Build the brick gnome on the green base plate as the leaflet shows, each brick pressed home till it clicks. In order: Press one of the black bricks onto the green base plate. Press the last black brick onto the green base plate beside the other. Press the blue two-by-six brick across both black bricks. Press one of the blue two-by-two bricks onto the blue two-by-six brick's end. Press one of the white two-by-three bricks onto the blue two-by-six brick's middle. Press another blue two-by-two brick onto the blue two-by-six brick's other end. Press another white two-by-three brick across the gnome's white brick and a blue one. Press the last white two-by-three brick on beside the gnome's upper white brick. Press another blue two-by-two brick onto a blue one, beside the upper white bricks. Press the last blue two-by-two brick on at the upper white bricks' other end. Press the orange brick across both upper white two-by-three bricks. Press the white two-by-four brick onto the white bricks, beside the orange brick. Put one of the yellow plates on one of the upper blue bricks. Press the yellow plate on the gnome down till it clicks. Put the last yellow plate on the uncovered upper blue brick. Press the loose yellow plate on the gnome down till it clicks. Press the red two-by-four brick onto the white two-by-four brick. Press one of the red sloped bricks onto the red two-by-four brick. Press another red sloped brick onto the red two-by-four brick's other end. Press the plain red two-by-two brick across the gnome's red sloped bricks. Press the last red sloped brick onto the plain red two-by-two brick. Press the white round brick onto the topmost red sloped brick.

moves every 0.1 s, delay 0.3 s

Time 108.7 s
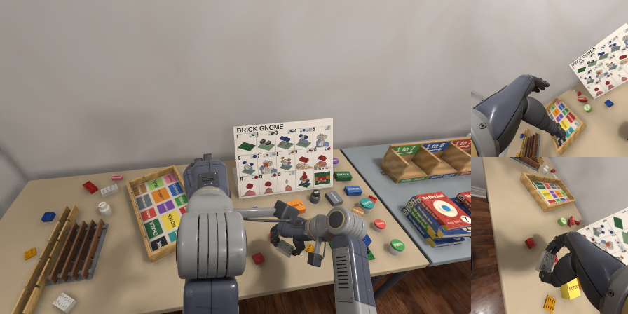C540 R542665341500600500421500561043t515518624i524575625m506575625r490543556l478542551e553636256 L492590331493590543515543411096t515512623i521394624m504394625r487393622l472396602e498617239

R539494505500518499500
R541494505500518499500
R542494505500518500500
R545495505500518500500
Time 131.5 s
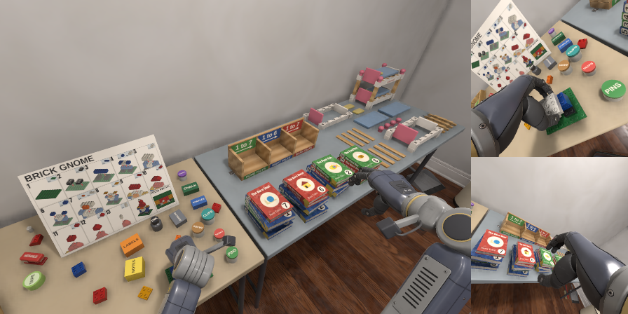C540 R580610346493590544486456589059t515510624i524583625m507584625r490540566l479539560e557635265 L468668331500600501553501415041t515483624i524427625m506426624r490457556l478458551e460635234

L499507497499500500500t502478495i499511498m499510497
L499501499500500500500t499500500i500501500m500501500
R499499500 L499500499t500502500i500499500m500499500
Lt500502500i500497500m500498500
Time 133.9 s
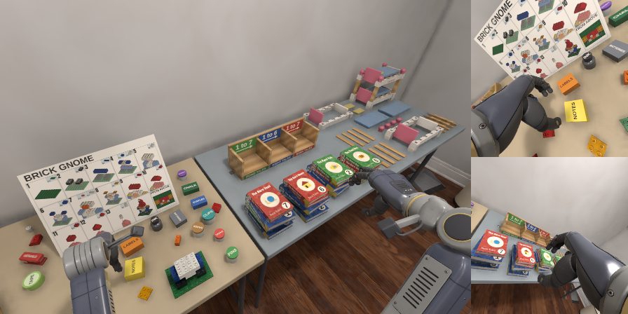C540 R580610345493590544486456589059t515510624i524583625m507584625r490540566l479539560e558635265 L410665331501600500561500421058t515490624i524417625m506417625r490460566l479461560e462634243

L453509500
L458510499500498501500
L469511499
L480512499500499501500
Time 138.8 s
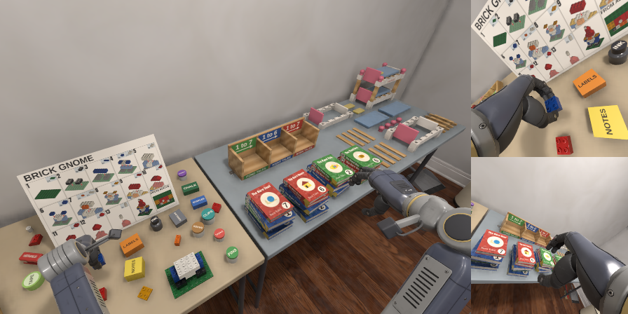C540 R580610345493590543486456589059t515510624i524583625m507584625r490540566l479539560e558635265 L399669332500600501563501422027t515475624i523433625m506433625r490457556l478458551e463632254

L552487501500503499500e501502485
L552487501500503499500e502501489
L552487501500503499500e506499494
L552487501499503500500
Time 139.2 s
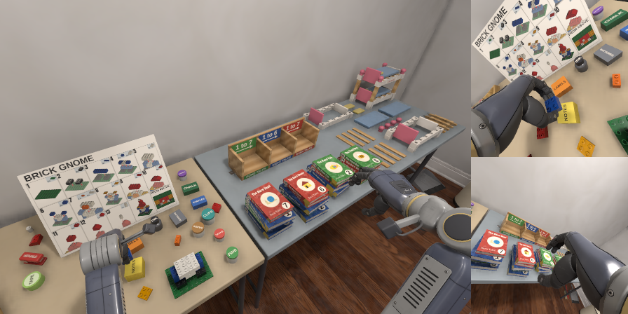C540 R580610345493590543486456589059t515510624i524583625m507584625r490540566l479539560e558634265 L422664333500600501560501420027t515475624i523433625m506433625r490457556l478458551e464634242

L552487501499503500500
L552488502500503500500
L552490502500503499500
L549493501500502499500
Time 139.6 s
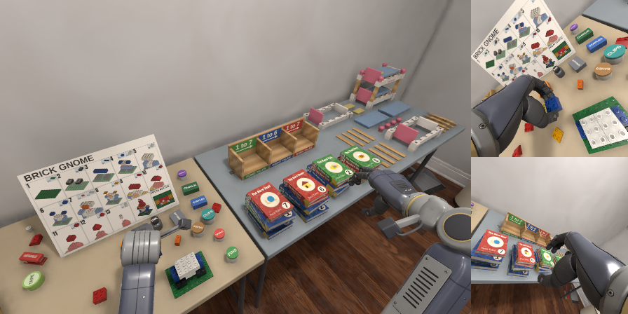C540 R580610345493590543486456589059t515510624i524583625m507584625r490540566l479539560e558635265 L445658334500600500556500417027t515475624i523433625m506433625r490457556l478458551e466634239

L543498501500502500500
L531505500
L519511500e506498498
L510512500500501499500
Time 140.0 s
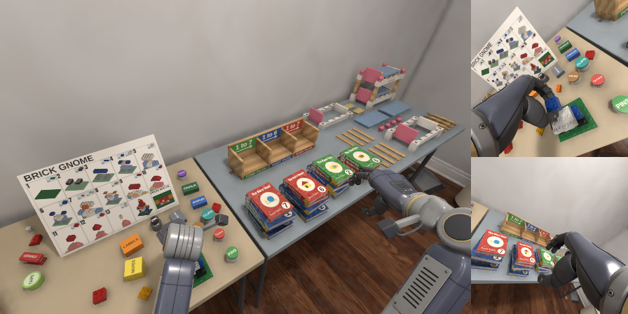C540 R580610345493590543486456589059t515510624i524583625m507584625r490540566l479539560e557635265 L467654335500600500553500415027t515475624i523433625m506433625r490457556l478458551e472632240

L503510499
L499506499
L499502499
hold
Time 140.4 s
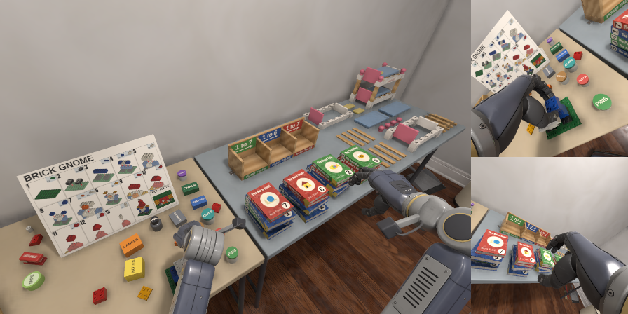C540 R580610345493590543486456589059t515510624i524583625m507584625r490540566l479539560e557635265 L475659336500600500552500414027t515475624i523433625m506433625r490457556l478458551e475631239

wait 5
L498499499
hold
hold
L500500499
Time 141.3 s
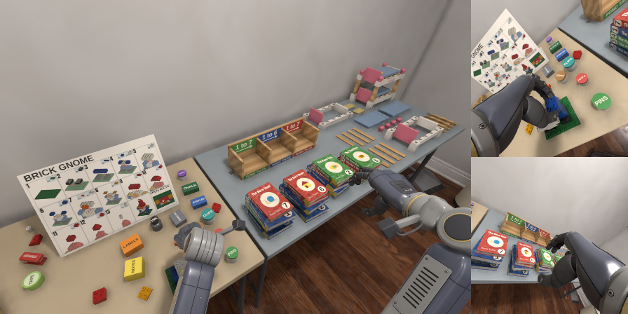C540 R580610345493590543486456589059t515510624i524583625m507584625r490540566l479539560e557635265 L475660336500600500552500414027t515475624i523433625m506433625r490457556l478458551e474631239

L500505499501498500500
L500510500502497499500
L498513499
L497513498
L498509499
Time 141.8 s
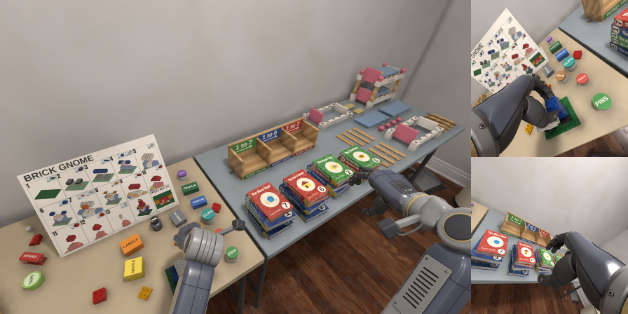C540 R580610345493590543486456589059t515510624i524583625m507584625r490540566l479539560e557635265 L474661336500600500553500415027t515475624i523433625m506433625r490457556l478458551e474631239

L499504499
L499502499
L500503498
hold
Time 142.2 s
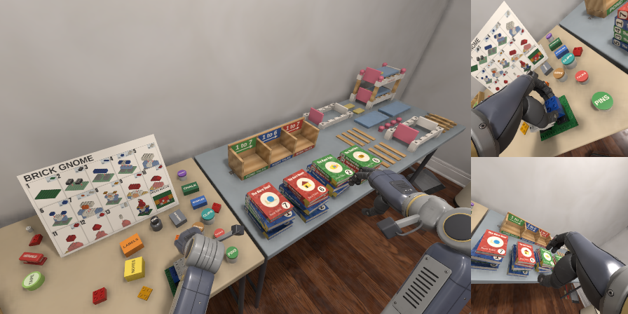C540 R580610345493590543486456589059t515510624i524583625m507584625r490540566l479539560e557635265 L474666336501600502554501416027t515475624i523434625m506433625r490457556l478458551e471632237

hold
L499500499
hold
hold
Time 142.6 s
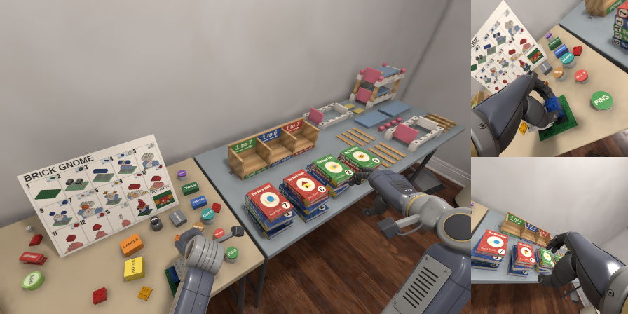C540 R580610345493590543486456589059t515510624i524583625m507584625r490540566l479539560e557635265 L474667336501600502554501416027t515475624i523433625m506433625r490457556l478458551e471633237

L498504498499500500500t502474492i498514496m500512495r500500501
L497508498t503463485i498520493m499518492
L497510497499499501500
L496510496498499501500t504462484i497520493m499518493r500500499
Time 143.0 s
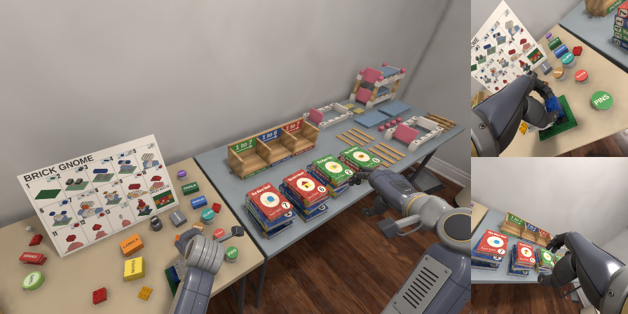C540 R580610345493590543486456589059t515510624i524583625m507584625r490540566l479539560e557635265 L474667336501600502554501416027t515475624i523434625m506433625r490457556l478458551e471633237

hold
Lt504462484i497520493
hold
hold
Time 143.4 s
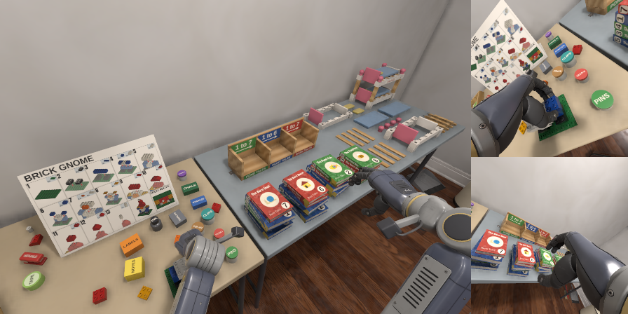C540 R580610346493590544486456589059t515510624i524583625m507584625r490540566l479539560e557635265 L474668336500600501554501416025t515474624i523434625m505433624r490457556l478458551e470633238

L498505498500500500500t502480494i499510497m500510497
L499501500t499500500i499500500m500501500
L499500500500500500500t500501500i500499500m500499500
Lt500502500i500497500m500497500
Lt500502500i500496500m500496500
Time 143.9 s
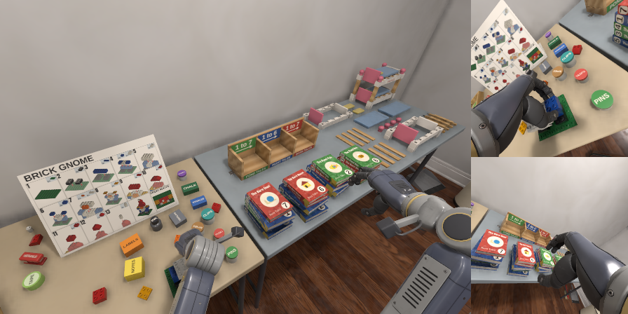C540 R580610346493590543486456589059t515510624i524583625m507584625r490540566l479539560e557635265 L474668336501600501554501416026t515474624i523434625m506433625r490457556l478458551e470633238

L500498499t500507500i500492500m500492500r500501502l500501501
L500488499t500508500i500492500m500492500r500503503l500501504
L499477500t500506500i500494500r500501505l500501503
L495474503500505500500t500502500r500501503l501501505
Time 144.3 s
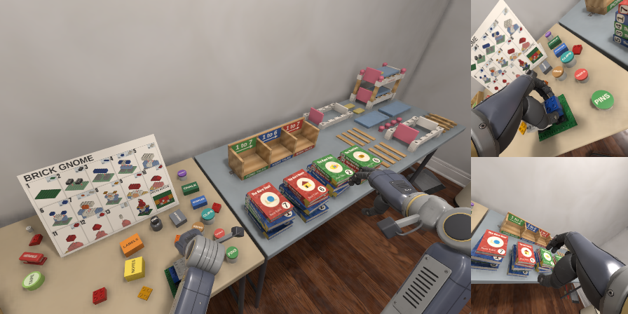C540 R580610345493590543486456589059t515510624i524583625m507584625r490540566l479539560e557635265 L474668336501600501554501416034t515478624i523430625m506429625r490457556l478459551e471633237

L491476506500511500500i501499500m501499500r500500502l501501504e506497506
L488481510500515500500r500500502l501501504e505498508
L486485512500517500500r500500502l500500502e502498511
L485487512500517500500r500500502l500500502e502498513
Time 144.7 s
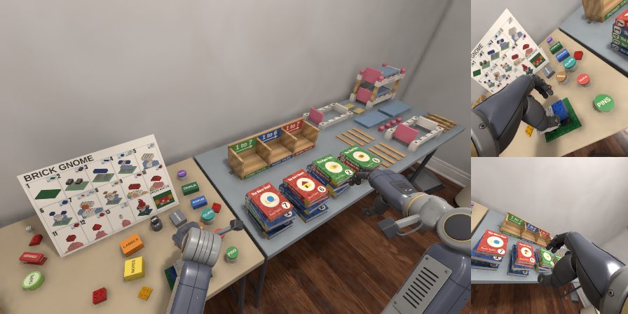C540 R580610345493590544486456589059t515510624i524583625m507584625r490540566l479539560e557635265 L473659337501600501550501413047t515485624i523423625m506422625r490459561l479460556e473632239

L485489511500516500500r500500502l500500501
L487492509500513500500r500500502
L490493508501509500500r500500502
L494495504501505500500
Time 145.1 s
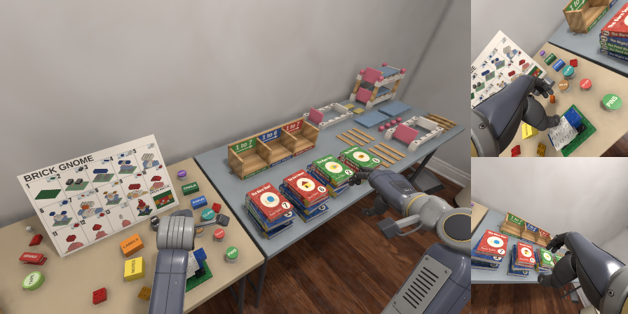C540 R580610345493590543486456589059t515510624i524583625m507584625r490540566l479539560e557634265 L467652342501600500527500404047t515485624i524422625m507422625r490459563l479461559e474631244

Lr500501501
hold
hold
L499500499
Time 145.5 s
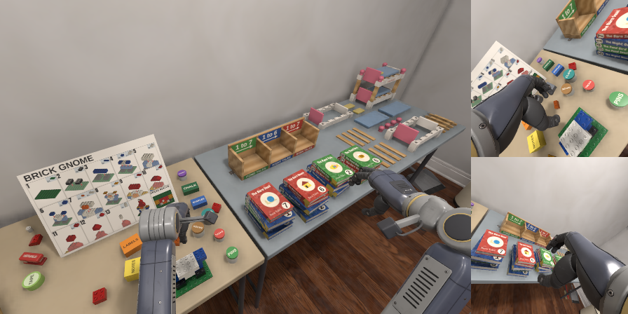C540 R580610345493590543486456589059t515510624i524583625m507584625r490540566l479539560e557635265 L464650345501600501515501401047t515485624i524422625m507422625r490459566l479461560e475630248

hold
B501507504
B502519512
B503533521
B504544529
B505553534
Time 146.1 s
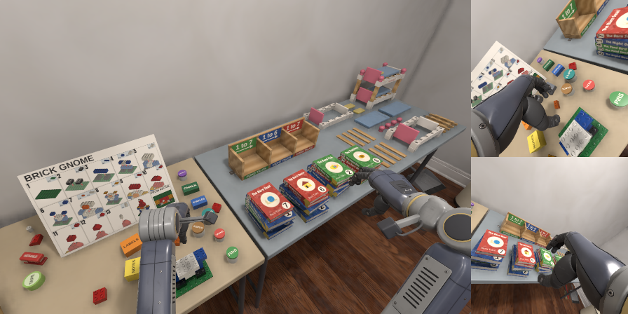C540 R580610345493590543486456589059t515510624i524583625m507584625r490540566l479539560e556635265 L463650345500600501515501401047t515485624i524422625m507422625r490460566l479461560e474630248

B505559538
B505562540
L502499498500500500500 B505561539
B504558537
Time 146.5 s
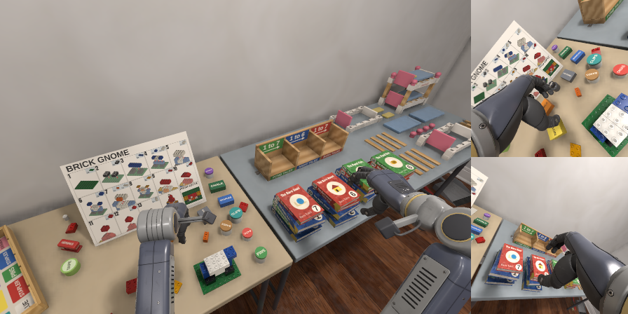C540 R579610345493590544486456589059t515510624i524583625m507584625r490540566l479539560e557635264 L462650345501600501516501401047t515485624i524422625m507422625r490460566l479461560e474630248

B504551533
B504542528
B503530520
L504499500 B501518512
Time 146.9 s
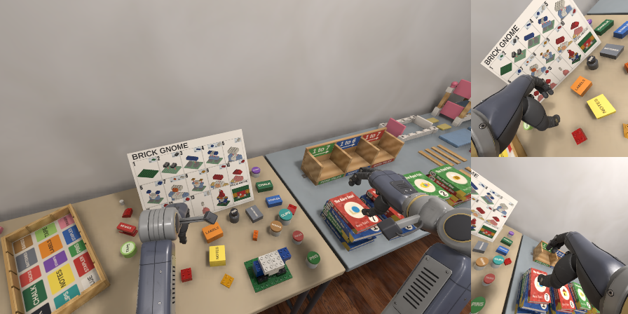C540 R581610345493590543486456589059t515510624i524583625m507584625r490540566l479539560e558635264 L464650345501600501516500401047t515485624i524422625m507422625r490460566l479461560e475630248

B501508505
B504509506
B509519513
B513533523
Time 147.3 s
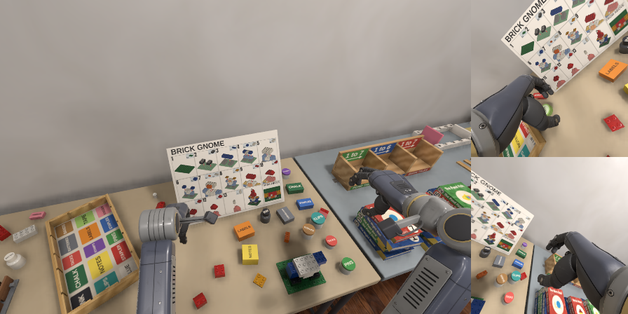C540 R581610345494590543486456589059t515510624i524583625m507584625r490540566l479539560e560634264 L465650345501600501516500401047t515485624i524422625m507422625r490460566l479461560e477630248

B517545530
B520553535
B522557538
B522558539
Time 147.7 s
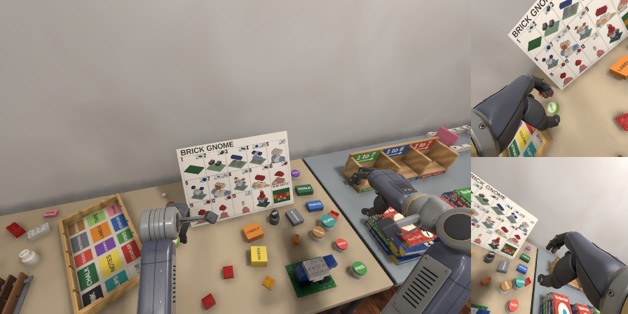C540 R579611346492590544487456589059t515510624i524583625m507584625r490540566l479539560e554635265 L462650346500600501516501401047t515485624i524422625m507422625r490460566l479461560e471630249

B521557538
B520553536
B517546532
B514537526
